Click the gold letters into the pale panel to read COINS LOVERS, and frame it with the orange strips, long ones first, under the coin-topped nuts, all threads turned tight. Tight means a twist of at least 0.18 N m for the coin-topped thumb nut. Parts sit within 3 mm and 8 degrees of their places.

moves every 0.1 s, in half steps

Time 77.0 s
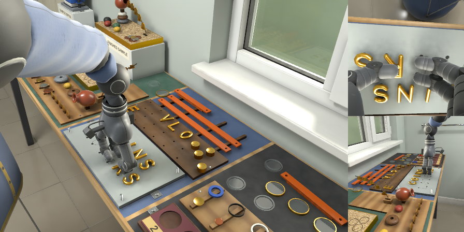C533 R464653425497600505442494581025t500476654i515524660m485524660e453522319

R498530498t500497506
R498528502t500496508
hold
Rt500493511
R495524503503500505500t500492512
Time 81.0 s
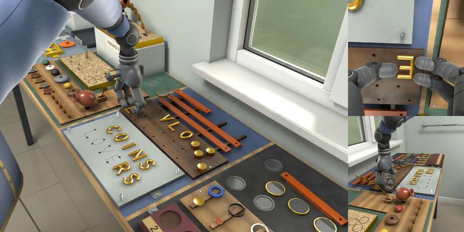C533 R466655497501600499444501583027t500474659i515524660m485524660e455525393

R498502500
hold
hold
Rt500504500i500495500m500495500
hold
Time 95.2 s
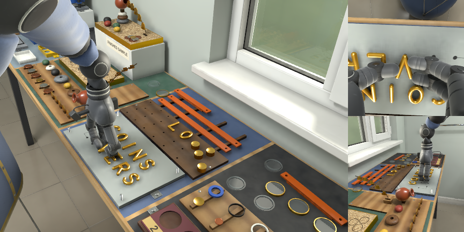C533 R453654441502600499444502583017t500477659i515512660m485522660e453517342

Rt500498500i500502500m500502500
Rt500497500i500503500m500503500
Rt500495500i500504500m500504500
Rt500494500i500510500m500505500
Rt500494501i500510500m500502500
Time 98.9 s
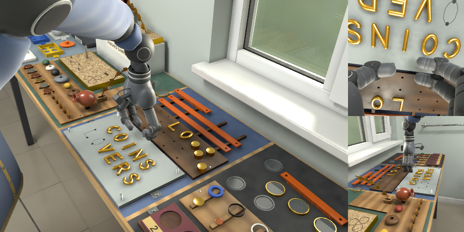C533 R480646453497600503433496574032t500472659i515526661m485526660e456519347

R607498528497488495500e508504564
R607498528495486495500e509508566
R601502525497488493500e512514563
R586508522497490493500e513516555
R560514516e513518543
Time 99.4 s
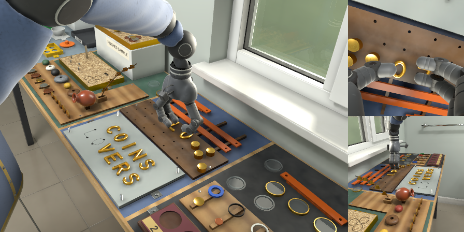C533 R508647459500600500425500566031t500472659i515526661m485526660e459521364

R531522509499496496500
R510520504
hold
R498502502
hold
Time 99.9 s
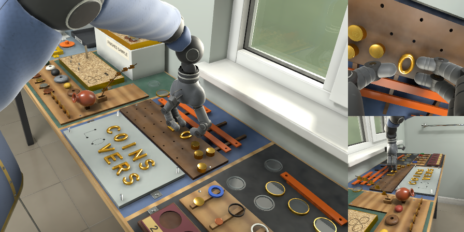C533 R512651460501600499423501564031t500472659i515526661m485526660e460524367

hold
R498498502
hold
R497498504
R497498504
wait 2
R498508500
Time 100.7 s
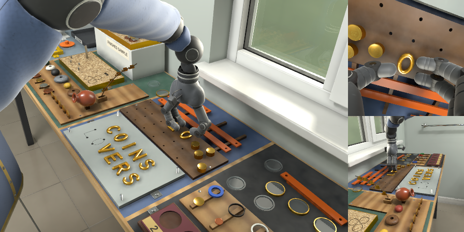C533 R512651461501600499423502564031t500472659i515526661m485526660e460524367

R498518500500498500500
R500522502
R500518502
R498510502
hold
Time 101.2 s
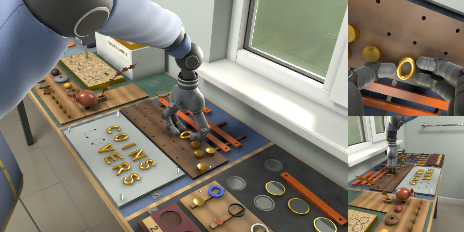C533 R512655460501600499423501564031t500472659i515526660m485526660e463526367

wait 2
Rt500503500i500495500m500495500
hold
Rt500503500i500495500m500495500
Rt500499500i500500499m500495500
Rm500495500
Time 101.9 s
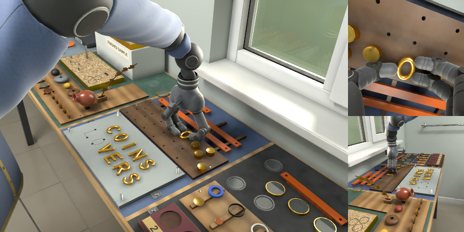C533 R512655460501600499423501564025t500474659i515523660m485520660e463526367

Rt500500499i500499500m500499500
Rt500503499i500497500m500500499
Rt500504498i500497499m500499498
R498488502t500503499i500498499m500499499
R498472502t500504499i500497499m500498499
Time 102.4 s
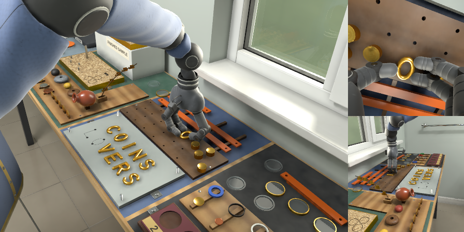C533 R512655460501600499423501564023t500475658i515522660m485519660e463526367

R480458499
R446456493t500504498i500496499m500497499e473470479
R416464490t500505498e471468469
R396482489m500496499e478476464
R389496488i500496499e484484463
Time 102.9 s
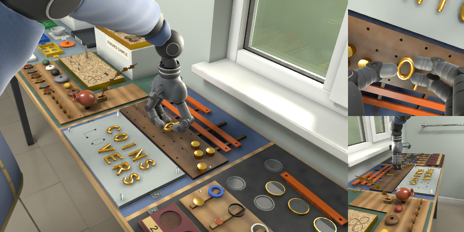C533 R499646459502600499423502564023t500475659i515521660m485519660e456518360

R387498485t500506497i500495498e485486465
R385498485m500495498e485486467
R385498487e486488471
R385498487e486490475
R387498487m500496498e487490480
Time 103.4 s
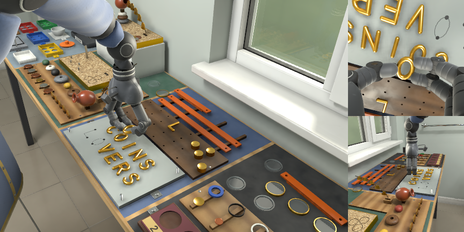C533 R469646454502600499423502564022t500475659i515521660m485519660e450514352

R393502486e490492484
R409508489e497498491
R434518493e506504499
R466526498e515512507
R488522502e515512507
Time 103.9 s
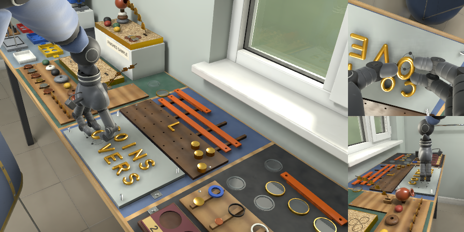C533 R446650451502600499423502564022t500475659i515521660m485519660e449513351

hold
R498500502
hold
hold
R498504502500504500500
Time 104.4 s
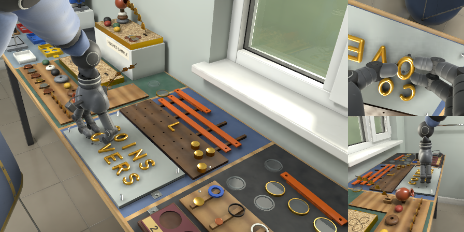C533 R445651451501600499423501564022t500475659i515521660m485519660e450513351

R496510499500508500500
R498512500
R498510502
hold
R498500502
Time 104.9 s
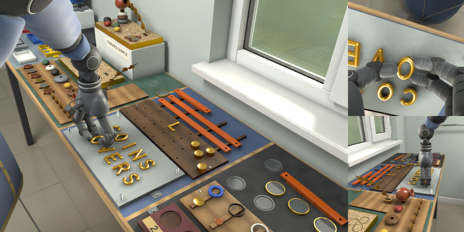C533 R445654450501600499425501566022t500475659i515521660m485519660e452515352

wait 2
Rt500503498i500498499m500498499
Rt500499500i500499500m500499500
Rt500498500i500501500m500502500
Rt500497500i500503500m500503500
Rt500496500i500504500m500504500
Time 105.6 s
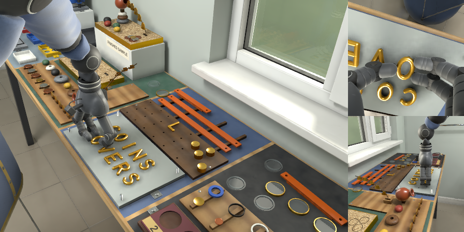C533 R445654450501600499425501566025t500474659i515522660m485521660e452515352

Rt500496500i500504500m500504500
Rt500496501
hold
Rt500497501
Rt500497501
hold
Rt500497501
R500494502
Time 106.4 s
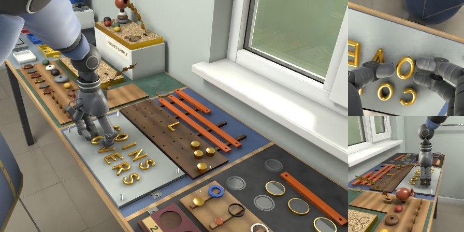C533 R445654450501600499425502566033t500470658i515526660m485524660e451515352

R500486502
R503482496498506500500t500500501m500502500
R508482487493516495500t500503500
R513490480489524490500t500504500e477480516
R516498476488530488500t500503499e477482527
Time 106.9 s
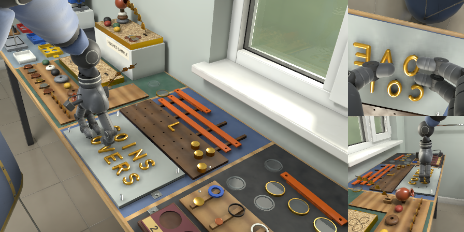C533 R447650448503600496431505572034t500469659i515526660m485526660e448512353

R513506482489524490500e488492524
R505514493495512495500e503502521
R500520500e512508516
R497522504i500501501e514510516
R497528504498500500500m500502502
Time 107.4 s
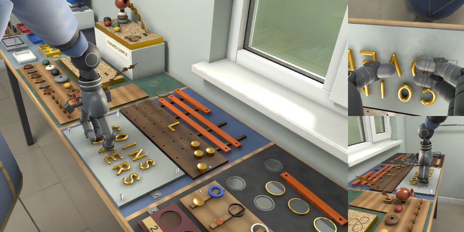C533 R449653446508599491442512581030t500472658i515524657m485524657e447511356

R498534502i500504504
R500532500i500506506m500505505
R500530498i500508508m500507507
R500530498t500501501i500509509m500509508
Ri500510510m500510509
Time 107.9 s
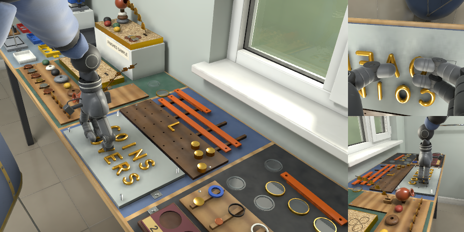C533 R449654446507599492442511581028t500471658i515522655m485522655e449512356

Ri500511511m500511510
R500522498t500506501i500502507m500502506
R500508498i500500505m500500505
R510486504t500506500i500499504m500499504
R528460513496500497500t500505500i500498503m500498503e477482506
